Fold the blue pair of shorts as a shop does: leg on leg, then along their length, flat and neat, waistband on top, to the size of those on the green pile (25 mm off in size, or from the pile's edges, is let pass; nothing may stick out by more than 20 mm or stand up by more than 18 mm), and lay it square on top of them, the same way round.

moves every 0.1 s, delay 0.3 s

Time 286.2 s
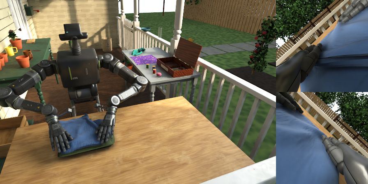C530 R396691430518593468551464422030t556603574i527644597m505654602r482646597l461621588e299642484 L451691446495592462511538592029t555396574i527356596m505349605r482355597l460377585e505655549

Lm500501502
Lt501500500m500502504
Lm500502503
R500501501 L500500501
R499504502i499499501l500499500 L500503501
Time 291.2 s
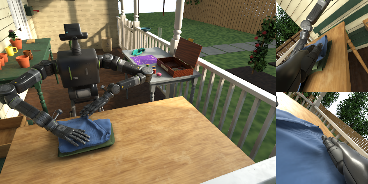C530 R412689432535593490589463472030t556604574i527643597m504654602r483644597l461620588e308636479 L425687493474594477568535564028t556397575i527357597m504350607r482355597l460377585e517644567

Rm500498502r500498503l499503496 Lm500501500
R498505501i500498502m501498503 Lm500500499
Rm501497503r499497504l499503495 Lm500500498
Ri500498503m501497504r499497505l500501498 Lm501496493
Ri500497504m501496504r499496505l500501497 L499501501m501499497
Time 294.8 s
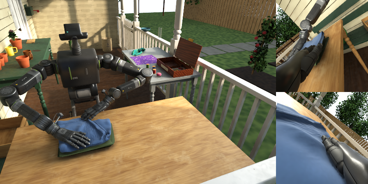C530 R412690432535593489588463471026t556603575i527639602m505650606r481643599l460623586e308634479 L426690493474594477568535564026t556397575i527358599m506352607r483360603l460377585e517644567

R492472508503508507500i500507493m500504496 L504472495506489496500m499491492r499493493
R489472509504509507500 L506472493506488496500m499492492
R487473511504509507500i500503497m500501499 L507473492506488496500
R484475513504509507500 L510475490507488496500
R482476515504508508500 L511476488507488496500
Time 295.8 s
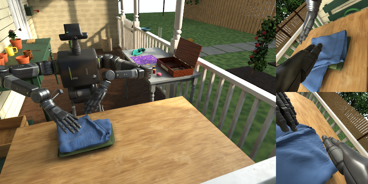C530 R399663442510599494584488447029t555604574i527644597m504653602r482645598l460623586e301600485 L434663485493599492543510590030t556397575i527357597m504347602r482355598l460377585e513629553

R473485521503507506500 L518486484505489497500
R478489518503506505500 L515490487504492497500
R484492513502504504500 L511493491503494498500
R492495507 L506496496
R498498503 L502498499500499499500
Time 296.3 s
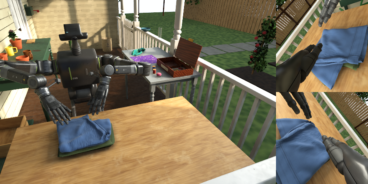C530 R387655451500600499577500436029t555604574i527644597m504653602r482645598l460623586e294595491 L442656477500600501527499596030t556397575i527357597m504347602r482355598l460377585e511623547

hold
hold
R493499501500498501500e497498503 L501500503
R484499501501496503500 L502501504499501501500
R474499501501492504500 L504502507498501501500
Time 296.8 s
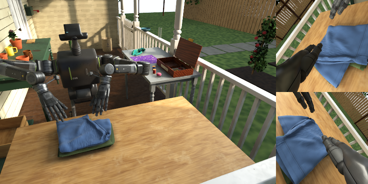C530 R383653455497600501574503433029t555604574i527644597m504653602r482645598l460623586e291594493 L445654474503600504521496598030t556397575i527357597m504347602r482355598l460377585e509621545

R467500501502489505500 L505504508497501501500
R464500501502488506500 L506505509497501501500
R464501502503487506500 L506507509497502501500
R466502502503487507500 L506509509497502501500
R469502502502487507500 L505511508497502501500
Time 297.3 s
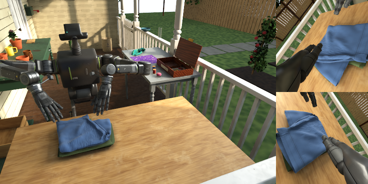C530 R371653455490600503582509443029t555604574i527644597m504653602r482645598l460623586e282598498 L447655477501600501523499597030t556397575i527357597m504347602r482355598l460377585e512623550

R472502502502487507500e492503507 L505513508497501501500
R474503502503486507500 L505514508497501501500
R478503502503486507500 L504515508497502501500
R481504502502487506500 L504515507497502501500
R484505502502487506500 L504516507497501501500
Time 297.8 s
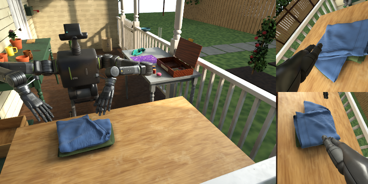C530 R354655457478598504591522464029t555604574i527644597m504653602r482645598l460623586e276602503 L450661480500600495525505597030t556397575i527357597m504347602r482355598l460377585e516628558

R487506502502487507500 L503517507497501501500
R490507502502487507500 L502518507497502501500
R493507502502487507500 L502519506497502501500
R496508502502487507500 L502520505497501501500e502505511
R499511502502488506500 L501520505498501501500e502506510
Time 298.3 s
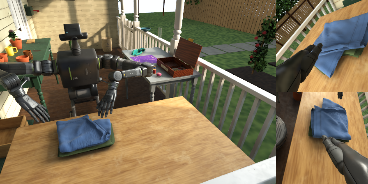C530 R345658457467594501594533488029t555604574i527644597m504653602r482645598l460623586e276604502 L451670483498599490528510595030t556397575i527357597m504347602r482355598l460377585e518632565

R501518502501491505500 L501521505498501501500
R503524502500493504500 L501523504
R504522502500495503500 L500519503499500501500
R503516502499496502500e506500495 L500513502
R502507502 L500506502499500500500
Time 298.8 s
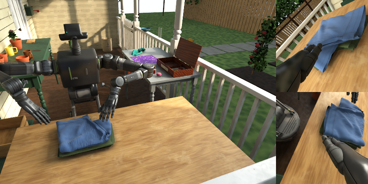C530 R343665458457590497590543508029t555604574i527644597m504653602r482645598l460623586e280604498 L452681486495599486530515594030t556397575i527357597m504347602r482355598l460377585e519637570

hold
R500499501500500500500
hold
hold
hold
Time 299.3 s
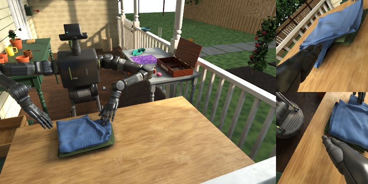C530 R344671458455589494588545512029t555604574i527644597m504653602r482645598l460623586e281604496 L452686486495599485530516594030t556397575i527357597m504347602r482355598l460377585e519639571

L500499500
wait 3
L500500501
L500503501
L500506501
L500507501
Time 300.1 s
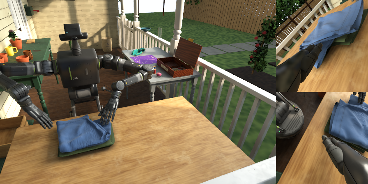C530 R344671458455589494588546512029t555604574i527644597m504653602r482645598l460623586e282604496 L452686486495599485530516594030t556397575i527357597m504347602r482355598l460377585e519639571

L500506501
L500505501
hold
Lm500502503
Lm500503504
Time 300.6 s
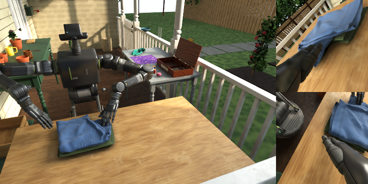C530 R344671458455589494588545512029t555604574i527644597m504653602r482645598l460623586e282604496 L452689486495599484530517594031t556397575i527357596m504345600r482355597l460377585e519640571

L500502501i500500501r500501500
hold
Li499500501m500504505
L500502501m500505505
Li499501501m500505506
Li500501502m500505506
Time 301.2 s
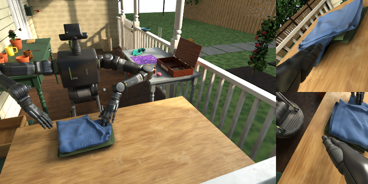C530 R344671458455589494588545512029t555604574i527644597m504653602r482645598l460623586e282604496 L452689486495598483530518594031t556397575i527356596m504345600r483355597l460377585e519641572

hold
R501499501 L500503501m500506506
R503499502 Lm500506506
R505499502
R505499502 Li500501500m500506507
R506499502 Lm500507507
R506499503 L500504502
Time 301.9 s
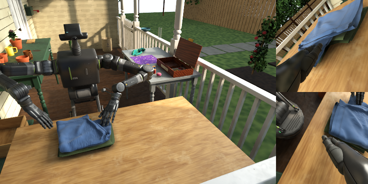C530 R345671458455589494588546512029t555604574i527644597m504653602r482645598l460623586e282604496 L452689485495598483530518594031t556397575i527356597m504345600r482355597l460377585e519641572

R506499503 Li500501501m500507507
R505499503 Lm500507508
R506499503 L501503502
R506499503 Lm500508509
R506499502
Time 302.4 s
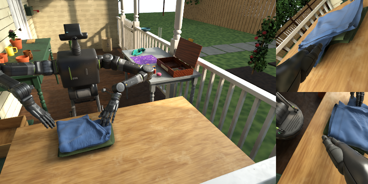C530 R348671459455589494588546512029t555604574i527644597m504653602r482645598l460623586e284603495 L452689485495598482530518594030t556397575i527357596m504346600r482355597l460377585e519641572

R505499502 Lm500508509
R505499503 L500504502
R506499503 Lm500509509
R506499502 Lm500509509
R505499502 Lm500509510
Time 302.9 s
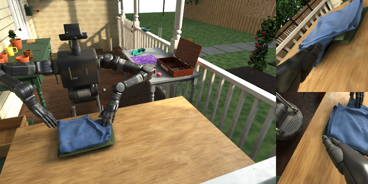C530 R351671460455589494588546512029t555604574i527644597m505653602r482645598l460623586e286603493 L452689485494598482530518594030t556397575i527357597m504346601r482355597l460377585e519641572

R504499502
R503499502
hold
Rm500501499 Lm500510510
Li500500501
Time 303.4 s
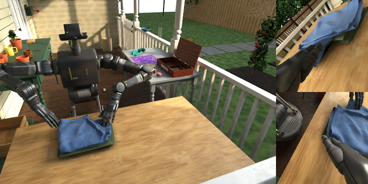C530 R353671461455589494588546512029t555604574i527644597m505653602r482645598l460623586e287602492 L452689485494598482530519594030t556397575i527357597m504346601r482355597l460377585e519641572

hold
hold
hold
hold
Li501500500
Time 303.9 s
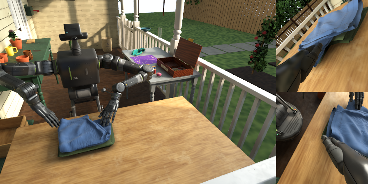C530 R353671461455589494588545512030t555604574i527644597m505653602r482645598l460623586e287602492 L452689485494598482530519593030t556397575i527357597m504346602r482355597l460377585e519641572

Rm499501500 Li501500499
Li501499499m500510510
Li500500499
hold
Rm500501499 Li499501501m500511510
hold
Rm500501498
Rm500502497
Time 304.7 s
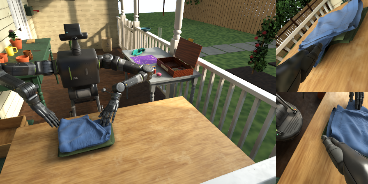C530 R353671461455589494588545512030t555604574i527644597m504654602r482645598l460623586e287602492 L452689485494598482530519593030t556397575i527356596m504346602r482355597l460377585e519641572

hold
Rm500502497
Rm500502498 L501502502
L501497503
L502490503504500499500
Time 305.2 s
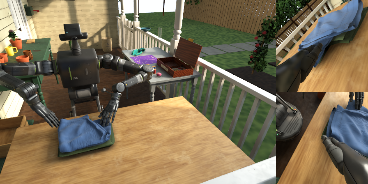C530 R353671461455589494588545512029t555604574i527644597m504653603r482645598l460623586e287602492 L452689485494598482530519594030t556397575i527356597m504346601r482355597l460377585e519641572

Rm500501498 L502481503504501499500m500509509
L502475502504501499500
Rm501499500 L501476501503502500500m500500501
L498482500502504500500m500493494
L493490500501506500500m500491491
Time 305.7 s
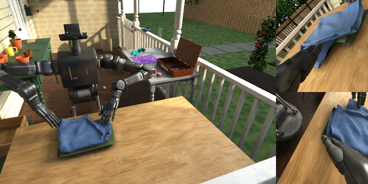C530 R354671461455589494588546512030t555604574i527644597m504654601r482645598l460623586e287602492 L453682486495599486531515594025t556397575i527357597m505356611r482355597l460377585e519637571

L485495500501509500500
L477497500500510501500
L470498500500511501500e494500481
L465498500499511501500m500499499e492500477
L464498500499511500500
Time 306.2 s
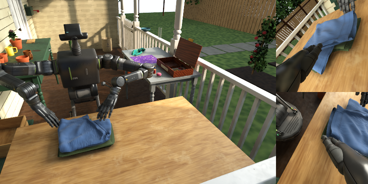C530 R354671461455589494588546512029t555604574i527644597m505653602r482645598l460623586e287602493 L449678486494599489541512591029t556397575i527357597m505348603r482355597l460377585e519635569

R500500501 L466499500500510501500
L470499500500510501500
L477502500499509501500
Rm499500500 L483507501499507501500
L487515501499505501500
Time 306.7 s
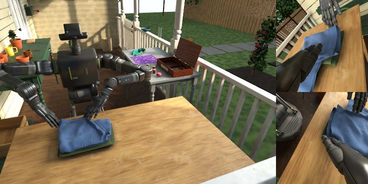C530 R353671461455589494588545512029t555604574i527644597m505653602r482645598l460623586e287602492 L430677486490599490558514580030t556397575i527357597m505346602r482355597l460377585e514636555

L491520501499504501500
L494519501
L497513501499501501500
L499506502
hold
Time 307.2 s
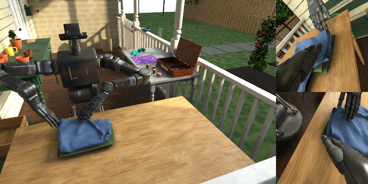C530 R354671461455589494588545512029t555604574i527644597m504653602r482645598l460623586e287602492 L424685486488599490565515574030t556397575i527357597m505346602r482355597l460377585e511641552

L500499501
Rm500501500
L500500501
L500502501
Rm500499500 L500505501
L500506501
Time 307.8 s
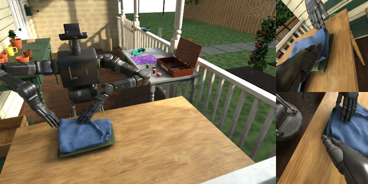C530 R353671461455589494588545512030t555604574i527644597m504653602r482645598l460623586e287602493 L423686486488599489565516574030t556397575i527357597m504346601r482355597l460377585e511643552

L501505502m500501501
L501502501r500500501
Rm500501500 Lm500502503
Lm500503504
hold
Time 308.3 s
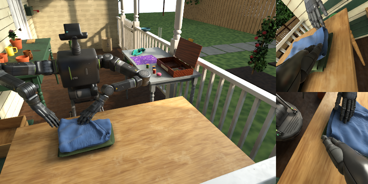C530 R354671461455589494588545512029t555604574i527644597m504653602r482645598l460623586e287602492 L423688486487598488565517574031t556397575i526356597m504345599r482355596l460377585e511644553

L502501501m500504504r500501502
L503501501501501499500i501501500m500504504
L505501501
L507501501m499504505r500501500
L508501501502501499500m499504505r499500500
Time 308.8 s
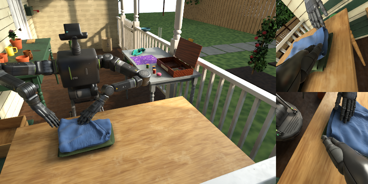C530 R353671461455589494588545512030t555604574i527644597m504653602r482645598l460623586e287602492 L424688486487598488565518573031t556397575i527356597m505345600r483354597l460377585e511644554

Rm500500499 L509501500i500500501r499502501
L509501500i499500501m499505506
L509501501501500499500
L509502501m498506506r499502502
L509502501m498506506
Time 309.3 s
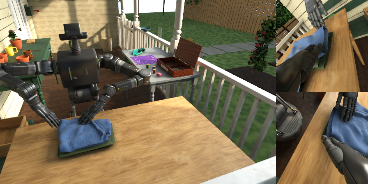C530 R353671461455589494588545512029t555604574i527644597m504653602r482645598l460623586e287602492 L426688486487598489567517572031t556397575i528356596m505345600r483355597l460377585e512643555

L508501501502500499500m497506506
L507501501
L505502500
Lm497506506
L503502501
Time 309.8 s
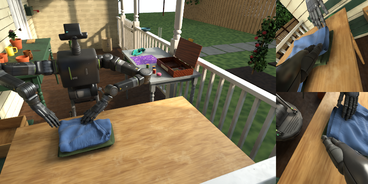C530 R353671461455589494588545512029t555604574i527644597m504653601r482645598l460623586e287602492 L429688486487598488569517571030t556397575i527357597m505346601r483355597l460377585e514641557

hold
Lm497505506
hold
Lr498501502
hold
Lm497506506
hold
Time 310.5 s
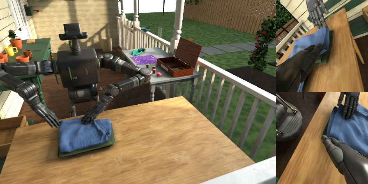C530 R353671461455589494588545512030t555604574i527644597m504653601r482645598l460623586e287602492 L430688486487598488569518570030t556397575i527356597m505346602r483355597l460377585e514641558

hold
hold
Lr499501501
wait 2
R496494499500500499500
R491489497500500497500
R490487496501500493500m500500501
R493491497501501490500
R497496498501502488500 Lm497506506
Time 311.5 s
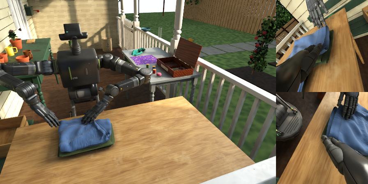C530 R352669460457590494589544512030t555604574i527644597m504653601r482645598l460623586e285603494 L430688486487598488569518570030t556397575i527357597m505347602r482355598l460377585e514641558

R501499500502502487500
R504501501502501486500
R506503501502502486500
R507505501502502486500
R508506501502502486500e491511506
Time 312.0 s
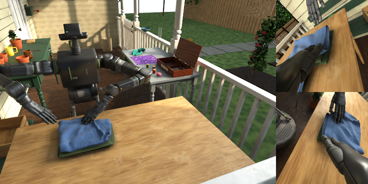C530 R351668459477597497597523511030t555604574i527644597m504653602r482645598l460623586e277608499 L430688486487598488569518571030t556397575i527357597m504347602r482355598l460377585e514641558

R509506501501502485500e491509507 Lm497505506r499501500
R510506501501502485500
R511507502502501485500
R512508502502502486500 Lr500501501
R515510504501502486500
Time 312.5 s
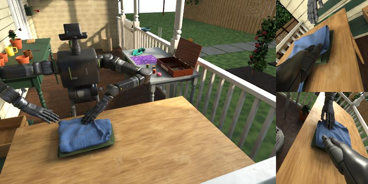C530 R356671459503600500600497507030t555604574i527644597m504653602r482645598l460623586e272614503 L430688486487598488569518571030t556397575i527357597m504346602r482355597l460377585e514642558

R519512506501503486500
R521514507501503486500
R523516508500503485500 Lm496506506r500501502
R520519508500503485500
R515520506501503486500
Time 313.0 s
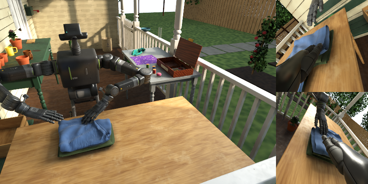C530 R366677461528596501596472503030t555604574i527644597m504653602r482645598l460623586e271621504 L430688486487598488569518571030t556397575i527357597m504346602r482355597l460377585e514642558

R508523503501502490500
R503525502500501495500e502520500
R501522501e501518501
R500516501e501515501
R501508501e501508500
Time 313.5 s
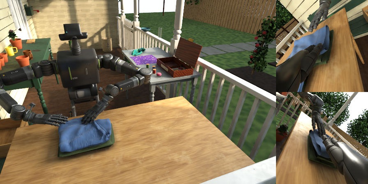C530 R373688463546589500589454499030t555604574i527644597m504653602r482645598l460623586e272631504 L430688486487598488569518571030t556397575i527357597m504347602r482355598l460377585e514641558

hold
Lm497506505
hold
hold
Lm498505506
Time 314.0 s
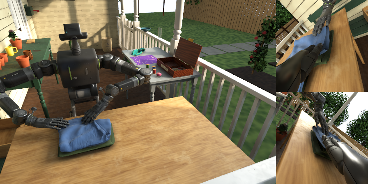C530 R373693463547589500589453499030t555604574i527644597m504653602r482645598l460623586e272634504 L430688486487598488569518571030t556397575i527357597m504347602r482355598l460377585e514642558

Lr499500500
R501499501
hold
Lr500501501
hold
Lm499505506
R501500500
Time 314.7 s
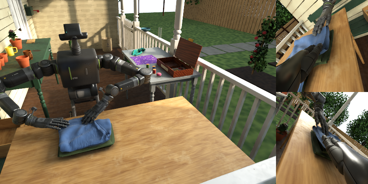C530 R373693463546589500589454499030t555604574i527644597m504653602r482645598l460623586e272634504 L430688486487598488568518571030t556397575i527357597m504347602r483355597l460377585e514642558

R501503500 Lm499505505
R500506501
R500507501 Lr499501501
R500506501
R500507501m500499500
R500507501i500499501
Ri500498502m500498502r500498502l501500500
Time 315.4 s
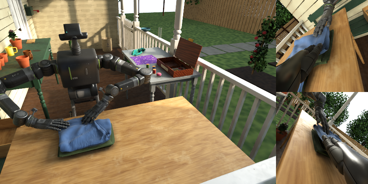C530 R373695463547588500588453499030t555604574i527644596m504655601r482646596l460623585e272636503 L430688486487598488568518571030t556397575i527357597m504347602r483355597l460377585e514642558

R500505501i500497503m500497504r500497503
R500506501r500496504l501499501 Lr499501501
R500506501i500496504m500496505
R499507501r501496505
R499507501i500496505m501495506r501495505
